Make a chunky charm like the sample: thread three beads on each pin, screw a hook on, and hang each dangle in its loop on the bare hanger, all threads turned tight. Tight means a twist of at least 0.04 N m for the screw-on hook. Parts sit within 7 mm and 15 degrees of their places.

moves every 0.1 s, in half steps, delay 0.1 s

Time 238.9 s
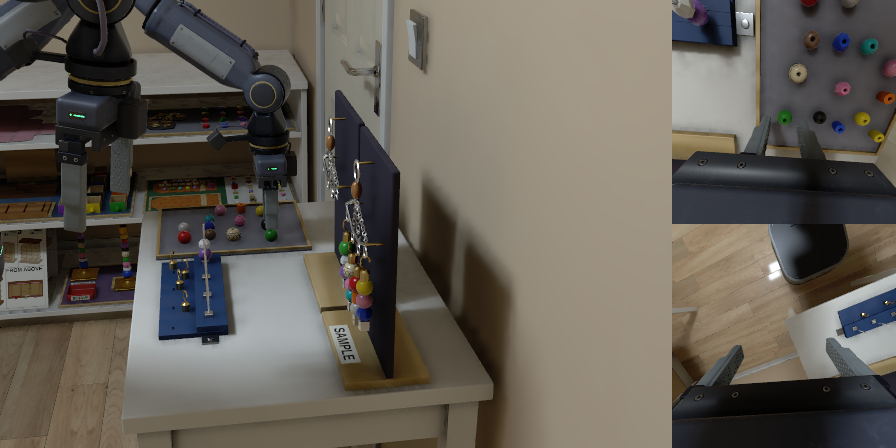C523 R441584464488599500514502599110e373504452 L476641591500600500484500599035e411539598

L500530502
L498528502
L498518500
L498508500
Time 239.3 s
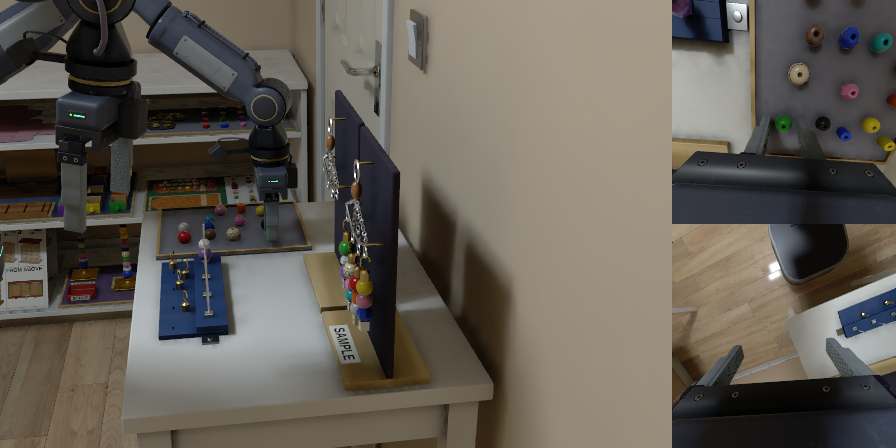C523 R441584464488599500514502599110e373504452 L477646591500600500483500599035e413542598

hold
hold
L498498500502498500483
hold
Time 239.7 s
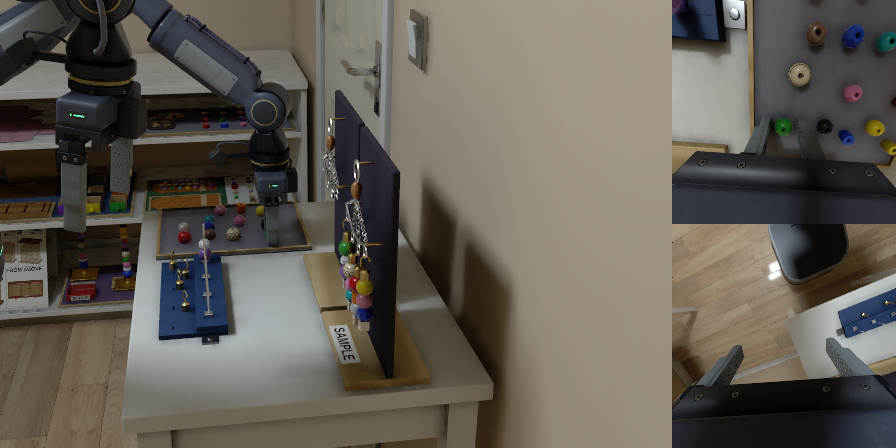C523 R441584464488599500514502599110e373504452 L477648591500600500483500599035e413543598

L498498500500500500500
hold
hold
hold
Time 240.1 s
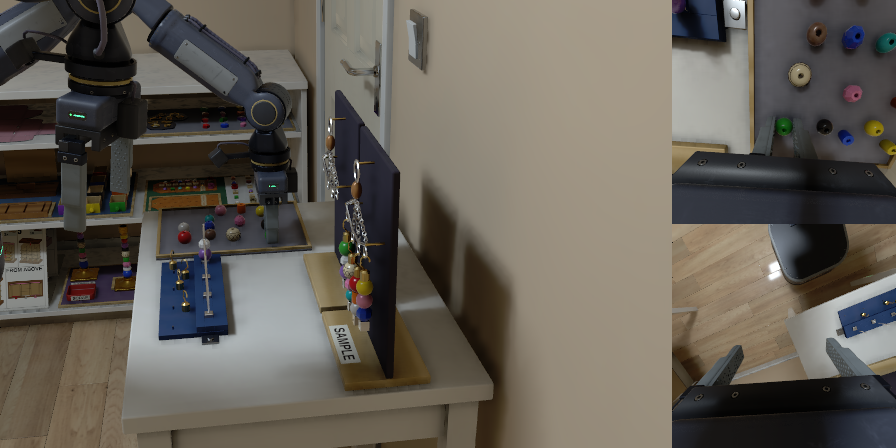C523 R441584464488599500514502599110e373504452 L476648591500600500483500599022e413543598

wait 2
L498490500
L498476500
L494456496
L489442489
L477436475
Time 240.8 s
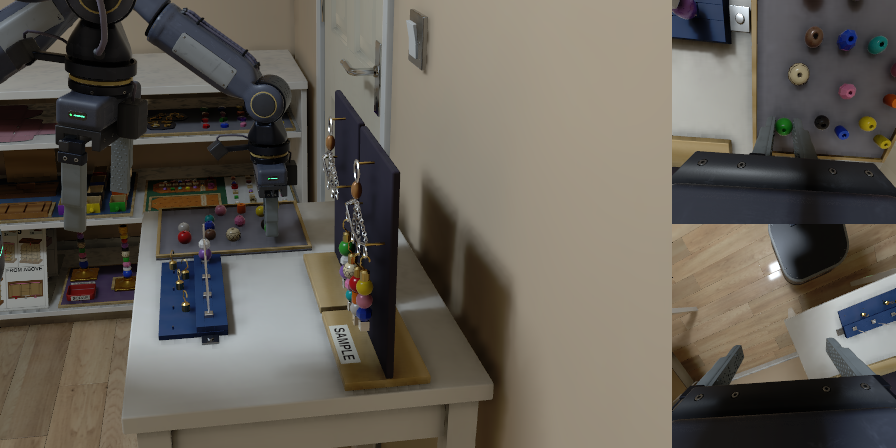C523 R441584465488599500514502599110e373504452 L476643591500600500483500599022e412540598

L462436458
L451448443
L444462433
L438474426
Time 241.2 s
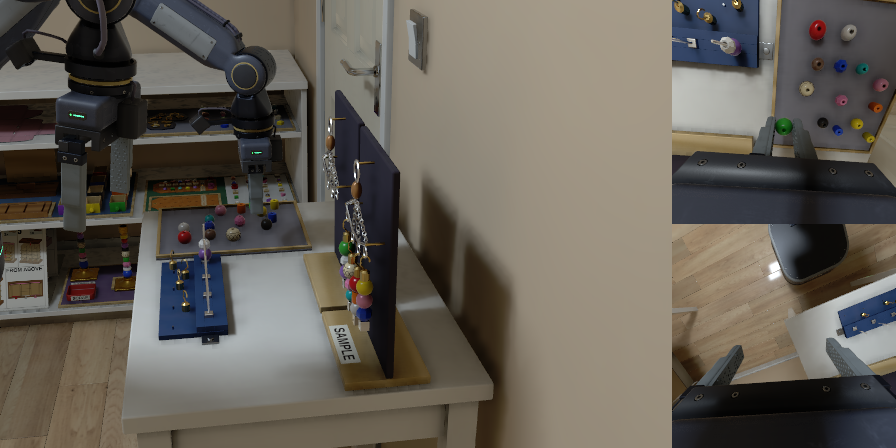C523 R441584464488599500514502599110e373504452 L469630583500600501483500599022e405529595

L436482426
L444488437
L453494447e483482487
L468498464
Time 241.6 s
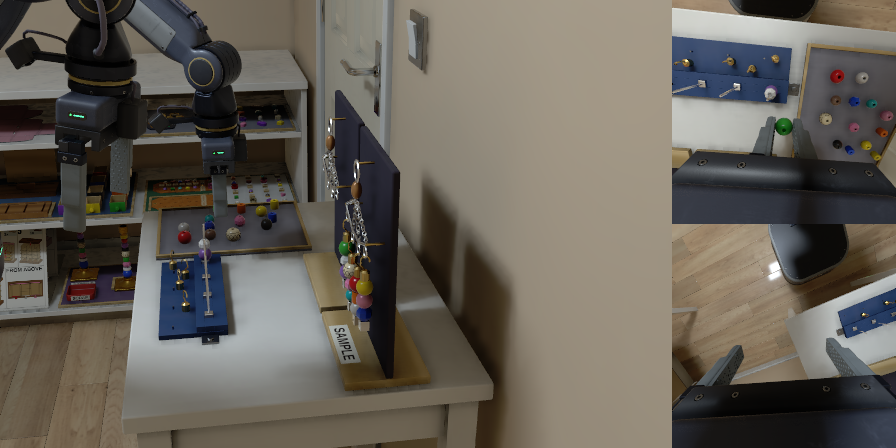C523 R441584464488599500514502599110e373504452 L457626567500600501483499599022e398520588

L479498479
L489498489
hold
hold
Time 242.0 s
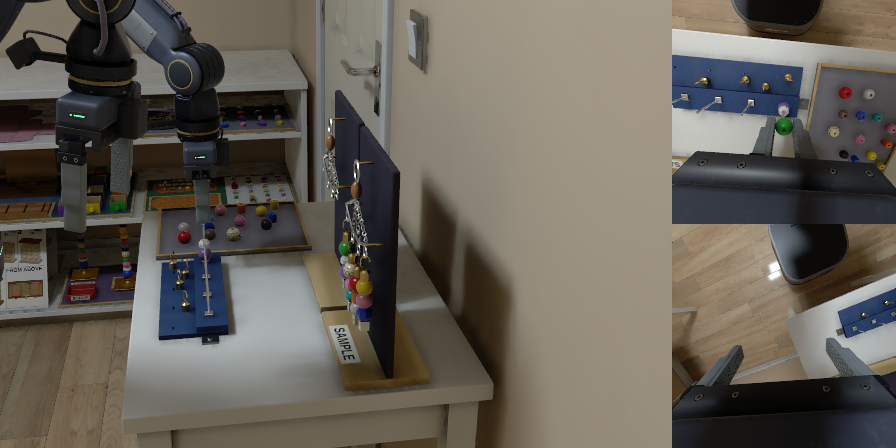C523 R441584464488599500514502599110e373504452 L452626562500600500483500599022e396519587

hold
L500506500
L500514500500500498500
L498524502
L498530502
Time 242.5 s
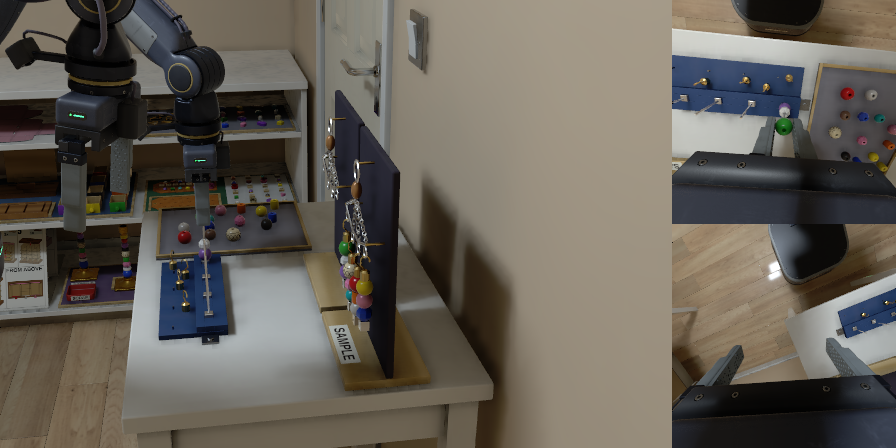C523 R441584464488599500514502599110e373504452 L452628562500600500483500599022e397519587

L498530502
L498524502
L498512500
hold
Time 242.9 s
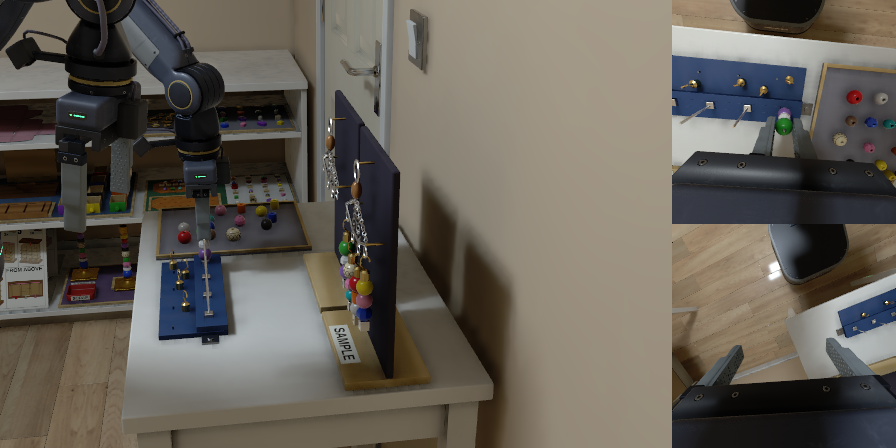C523 R441584464488599500514502599110e373504452 L452634562501600500483500599022e400522586

hold
hold
L498498502500500500510
hold
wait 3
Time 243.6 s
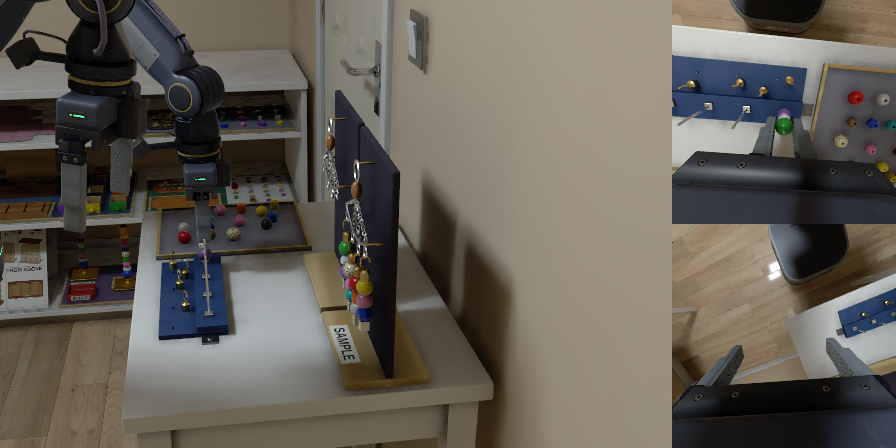C523 R441584464488599500514502599110e373504452 L452634562500600500483500599022e400522586

hold
L498494500
L498482500
L498470502
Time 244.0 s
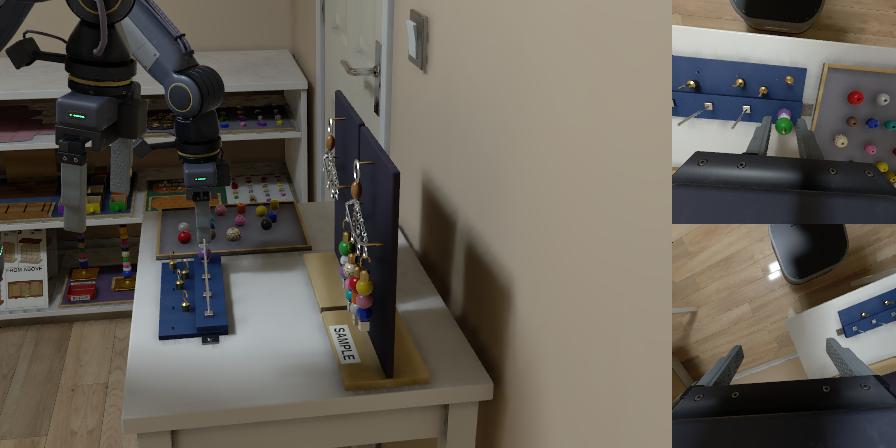C523 R441584464488599500514502599110e373504452 L452634562500600501483500599032e400522586

L500462504
L497466514498496500500
L496480530498488500500
L493494552500480500497
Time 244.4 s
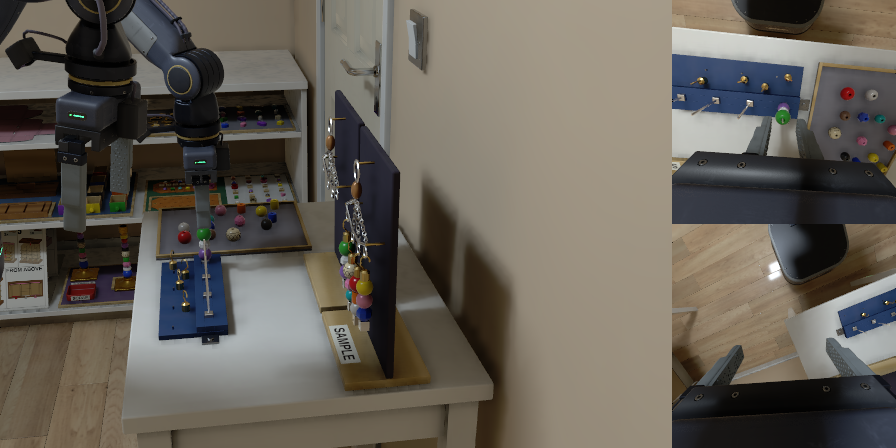C523 R441584464488599500514502599110e373504452 L452627563501600500482500598032e396519587

L490500570500472500500
L489502583500466500500
L489502587500464500500
L489504587500462500500
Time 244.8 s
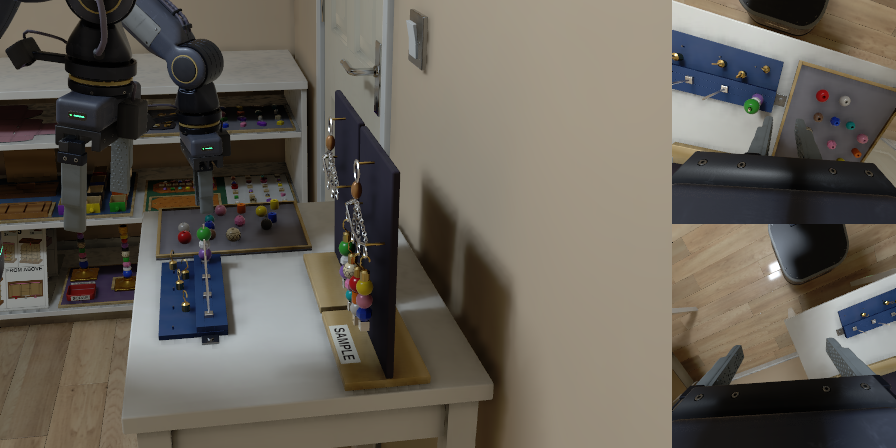C523 R441584464488599500514502599110e373504452 L451627577500600500463500593029e393517593

L487510591500462500500
L489514591500464500500
L489520591500464500500
L491530582502466500500
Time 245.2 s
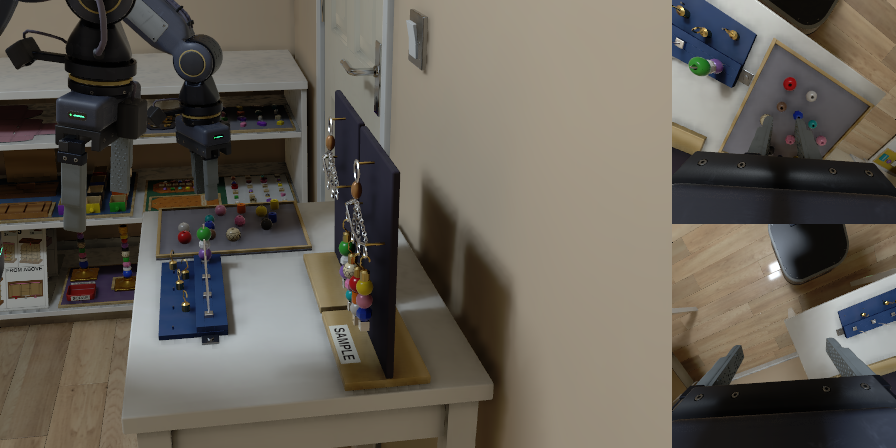C523 R441584464488599500514502599110e373504452 L449629595500600500439501580029e391517600

L490542566502474500500
L493542542500482500500
L495534522
L498522504
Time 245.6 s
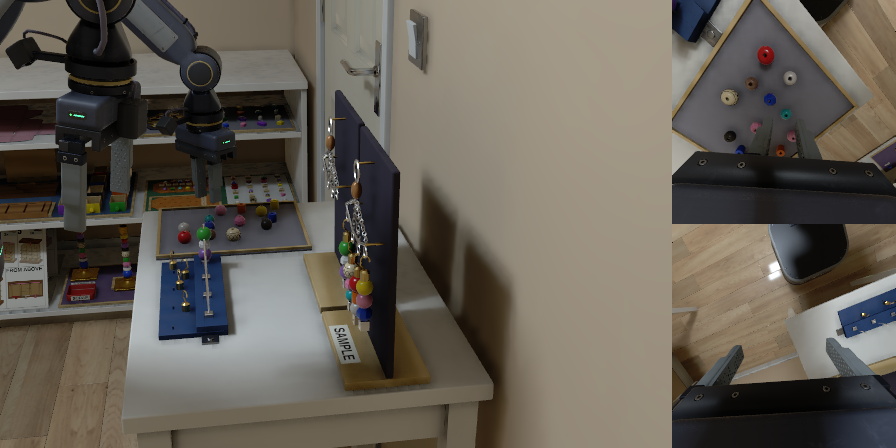C523 R441584465488599500514502599110e373504452 L447637610500600500424500565029e393521605

hold
hold
hold
hold
hold
